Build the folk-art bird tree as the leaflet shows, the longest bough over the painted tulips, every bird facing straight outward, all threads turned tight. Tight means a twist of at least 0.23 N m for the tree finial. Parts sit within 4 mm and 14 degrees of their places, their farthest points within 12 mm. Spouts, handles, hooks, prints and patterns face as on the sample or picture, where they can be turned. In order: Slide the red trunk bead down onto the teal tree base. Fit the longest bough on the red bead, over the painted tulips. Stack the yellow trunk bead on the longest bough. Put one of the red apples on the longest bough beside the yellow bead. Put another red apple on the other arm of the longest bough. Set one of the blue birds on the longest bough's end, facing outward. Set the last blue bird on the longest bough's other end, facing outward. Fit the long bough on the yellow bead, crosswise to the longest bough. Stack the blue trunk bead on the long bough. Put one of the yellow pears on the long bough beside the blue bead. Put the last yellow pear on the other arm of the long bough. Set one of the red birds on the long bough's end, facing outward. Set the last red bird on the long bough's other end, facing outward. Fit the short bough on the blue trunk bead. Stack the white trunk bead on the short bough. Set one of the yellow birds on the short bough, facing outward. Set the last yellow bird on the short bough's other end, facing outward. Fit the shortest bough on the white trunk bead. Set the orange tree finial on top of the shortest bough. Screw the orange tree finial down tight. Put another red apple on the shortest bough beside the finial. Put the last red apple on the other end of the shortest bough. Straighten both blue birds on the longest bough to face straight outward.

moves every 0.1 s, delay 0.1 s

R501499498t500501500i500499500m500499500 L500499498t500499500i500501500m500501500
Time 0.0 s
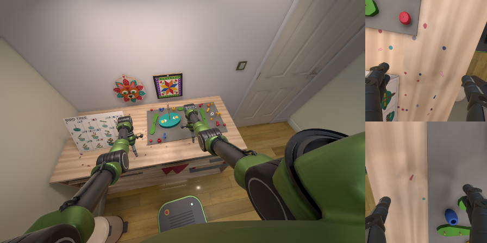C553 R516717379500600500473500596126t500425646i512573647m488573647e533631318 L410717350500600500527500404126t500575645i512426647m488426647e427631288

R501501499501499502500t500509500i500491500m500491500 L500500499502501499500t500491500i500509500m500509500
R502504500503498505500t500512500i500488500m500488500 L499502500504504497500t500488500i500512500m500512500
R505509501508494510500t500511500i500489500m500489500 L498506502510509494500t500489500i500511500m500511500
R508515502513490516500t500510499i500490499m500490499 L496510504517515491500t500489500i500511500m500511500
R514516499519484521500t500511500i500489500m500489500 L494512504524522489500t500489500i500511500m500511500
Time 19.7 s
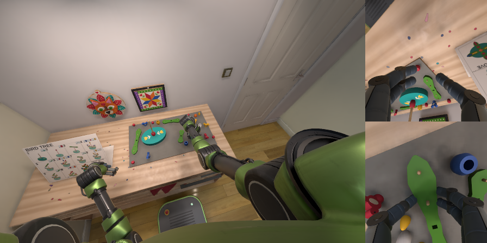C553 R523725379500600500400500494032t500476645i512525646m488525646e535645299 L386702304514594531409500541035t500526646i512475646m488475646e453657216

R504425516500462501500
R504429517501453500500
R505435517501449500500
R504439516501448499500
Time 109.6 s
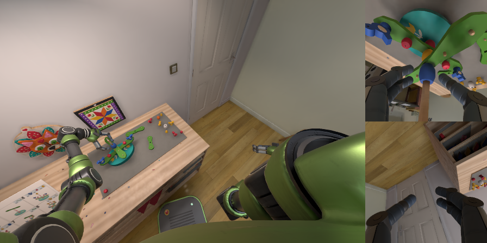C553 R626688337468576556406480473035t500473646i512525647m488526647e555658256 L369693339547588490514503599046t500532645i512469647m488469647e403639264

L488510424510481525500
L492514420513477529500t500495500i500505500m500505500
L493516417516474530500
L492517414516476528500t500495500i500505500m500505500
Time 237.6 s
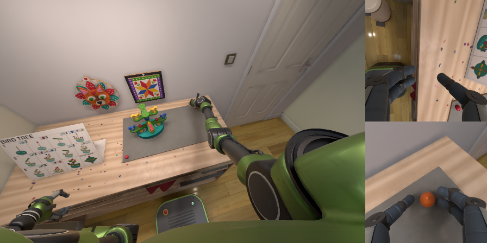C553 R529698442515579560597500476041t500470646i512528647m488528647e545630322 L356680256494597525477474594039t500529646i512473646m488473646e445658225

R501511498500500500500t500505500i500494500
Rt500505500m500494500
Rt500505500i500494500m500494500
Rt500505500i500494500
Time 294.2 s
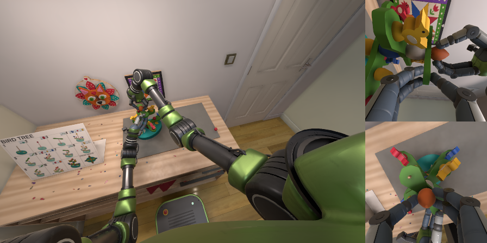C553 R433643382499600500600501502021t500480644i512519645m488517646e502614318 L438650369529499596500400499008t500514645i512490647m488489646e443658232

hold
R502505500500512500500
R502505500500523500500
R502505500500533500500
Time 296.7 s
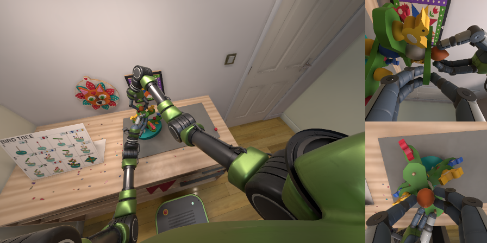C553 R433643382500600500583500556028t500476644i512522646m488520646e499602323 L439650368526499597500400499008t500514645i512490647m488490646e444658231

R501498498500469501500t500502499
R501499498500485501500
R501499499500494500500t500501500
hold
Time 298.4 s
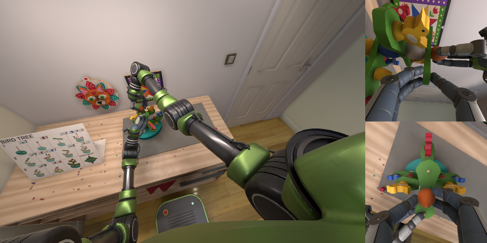C553 R433643381500600500566500575020t500480644i512518646m488517646e497594326 L439650369526499597500400499008t500514645i512489647m488489646e444658231

R502506499500508500500t500526488i500478491m500478491
R502507499500516500500t500529485i500476489m500476489
R502507499500525500500
R502506499499531500500t500528486
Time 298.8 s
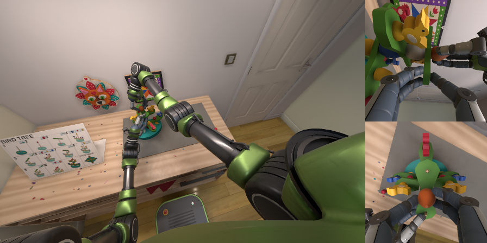C553 R433643382500600501576499565020t500480644i512518646m488517645e498599325 L439650369526499597500400499008t500514645i512489647m488489646e443658231

R502506499499534500500
R502506499499535500500
R502506499500535500500
R502506499500535500500
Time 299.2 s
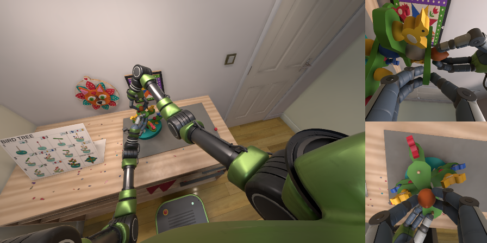C553 R433643382500600500593499537020t500480644i512518645m488517645e500608321 L439650369526499597500400499008t500514645i512489647m488489646e443658231

R502506499500533500500
R502506499499524500500
R502506499499514500500
hold
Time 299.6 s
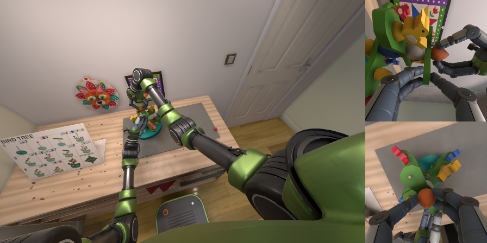C553 R433643382500600500600500504020t500480644i512518645m488517645e501613318 L439650369526499597500400499008t500514645i512489647m488489646e443658231

hold
R502506499500501500500
hold
R502506499500507500500
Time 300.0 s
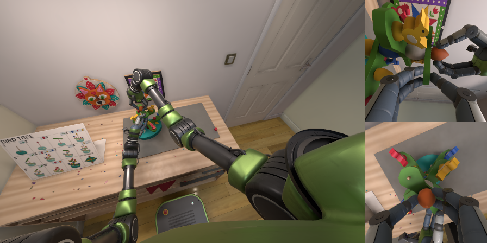C553 R433643382500600500600500502020t500480644i512518645m488517645e501613318 L439650369526499597500400499008t500514645i512489647m488489646e443658231

R501506499500518500500
R501506499500528500500
R501506499500534500500
R502506499500536500500
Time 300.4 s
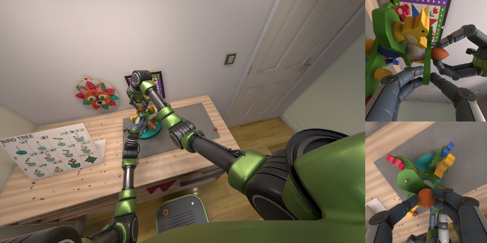C553 R433643382501600500598500479020t500480644i512518645m488517645e501616315 L439650369526499597500400499008t500514645i512489647m488489646e443658231

R502506499499537500500
R501506499500531500500
R501506499500520500500
hold
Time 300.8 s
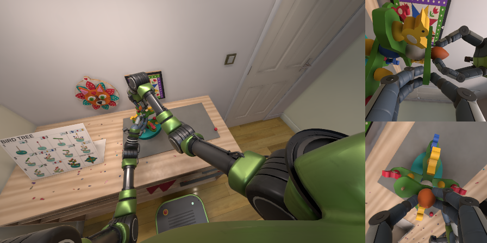C553 R433643382500600500584500446020t500480644i512518645m488517645e500619312 L439650369526499597500400499008t500514645i512489647m488489646e443658231

R501500500500498500500 L501500500500500500500
hold
hold
hold
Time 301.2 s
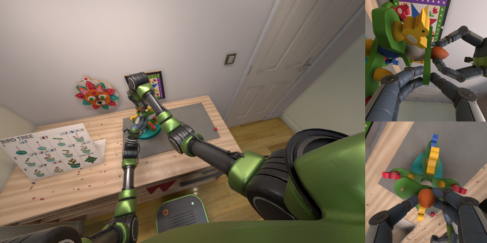C553 R433643382501600500587499450020t500480644i512518645m488517645e501618312 L439650369526498596500400499008t500514645i512489647m488489646e443658231

Ri500477490m500475489
hold
R501502499500504501500 L500500499499501500500
R502504499500507501500 L500500499499502500500
R502505499500509501500 L499500499499503500500
R501506499500509500500
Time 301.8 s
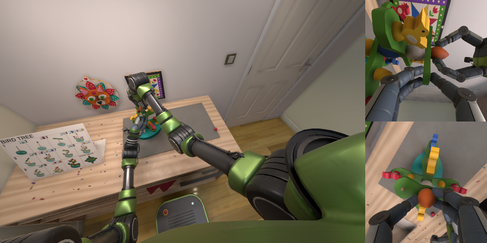C553 R433643382500600500584500446020t500480644i512518645m488517645e501619312 L439650369528499596499400499008t500514645i512489647m488489646e443658232

R501507499500508500500
hold
hold
hold
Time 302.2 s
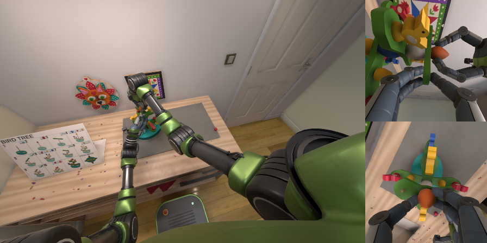C553 R432643382500600501582500442021t500480644i512518645m488517645e500619312 L438650369529499596500400499008t500514645i512489647m488489646e443658232

hold
R501504499499499500500t500515494i500488496m500486495 L500500499499501501500t500482491i500513495m500512495
R501502499499495500500t500499500i500499500m500499500 Lt500501500i500501500m500501500
R501500500499495500500t500499500i500501500m500501500 Lt500501500i500499500m500499500
R501498500500496500500 L500499498t500503500i500497500m500497500
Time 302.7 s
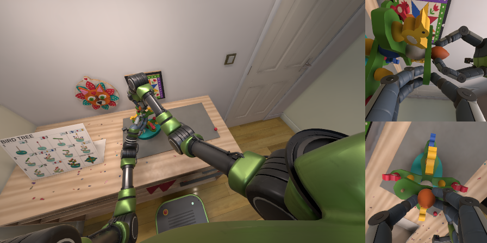C553 R432643382500600500584500446023t500478644i512518646m488518646e500619312 L438650369530499595500400499009t500515646i512489647m488489647e443658232

R501497499t500499500i500502500m500501500 L499497496t500503500i500496500m500496500
R501496499t500498500i500502500m500502500 L498497492t500506500i500492500m500493500
R501494498i500502500 L497497484t500503500i500494500
R501493498 L495498478
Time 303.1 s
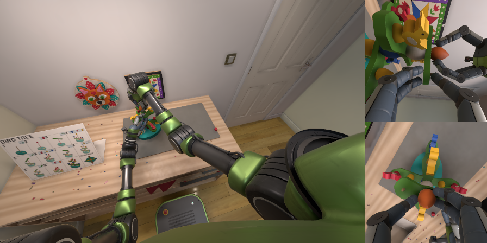C553 R433642382500600500585500448028t500476644i512521646m488521646e501619312 L438650366530500595500400500021t500520646i512482647m488483647e444658230

R501493498t500501500 L494498476
R501494499 L495499479
Rt500500501i500502500m500503500 L497499486
Rt500498501i500503501
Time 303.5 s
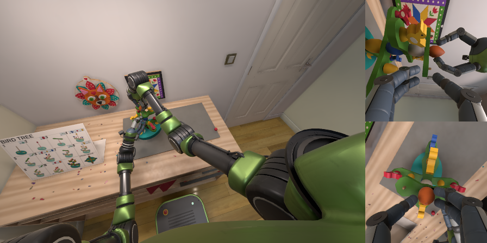C553 R433641382500600500585500448028t500477644i512522646m488521646e500618312 L436650360530500595500400500022t500520646i512481647m488481647e445658224

Rm500503501
Rt500498501m500502501
Ri500501500
Ri500501500
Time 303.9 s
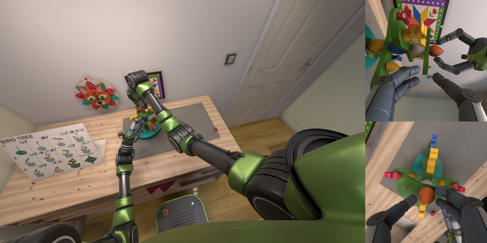C553 R433640382500600500585500448034t500474645i512525647m488525647e500618312 L436650359530500595500400500022t500520646i512481647m488481647e445658224

R502497498 L501498498i500501500m500501500
R502495499 L500497496
R504488500 L497495489
R508480501 L492494479
R523483504 L484503470493501504500
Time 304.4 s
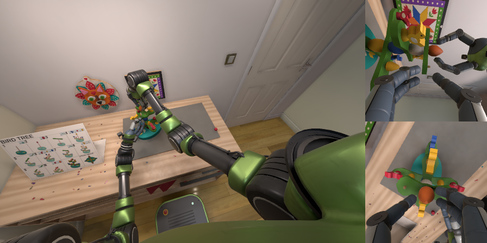C553 R433638382500600500585500448034t500474646i512525647m488525647e500617313 L435649356530500595500400500022t500520646i512482647m488482647e446658221

R546498508499499500500 L475520464482502511500
R565515513499498500500 L471534464470504518500t500506500i500493500m500493500
R576527516498497500500 L471539469462506522500
R578532517497496501500 L474537475457507523500
